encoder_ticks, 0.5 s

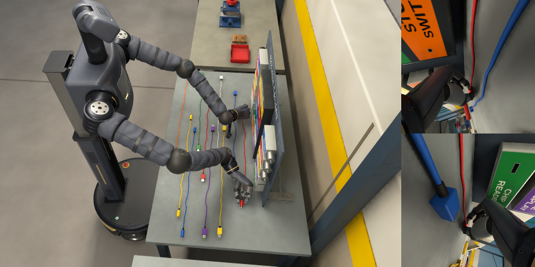R joints 70 24 -115 63 25 -83 61, 623 -355 11, -14 -81 -57, 98 -18 1, 2, tips 15 34 124, 16 59 126, 6 44 74, -10 40 66, -21 40 59. L joints 67 1 -112 42 25 -80 54, 668 187 11, -1 82 -57, -100 -2 -1, 3, tips 15 -34 125, 15 -61 127, 6 -44 75, -10 -40 66, -22 -39 59. Torso joints 737. Base. Camera 435 -960 1260, 0 62 -78, 100 -1 0
2842,2323,741,2766,2332,1109,2746,2,15,34,124,16,59,126,6,44,74,-10,40,66,-21,40,59,2806,2055,770,2527,2334,1142,2661,3,15,-34,125,15,-61,127,6,-44,75,-10,-40,66,-22,-39,59,737,0,0,2048

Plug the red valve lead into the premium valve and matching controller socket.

2850,2331,744,2789,2335,1097,2743,0,17,50,119,19,42,120,6,44,69,-9,40,60,-21,40,55,2815,2066,775,2557,2338,1126,2660,0,16,-52,119,18,-42,120,6,-44,69,-10,-40,61,-20,-40,56,737,0,0,2048
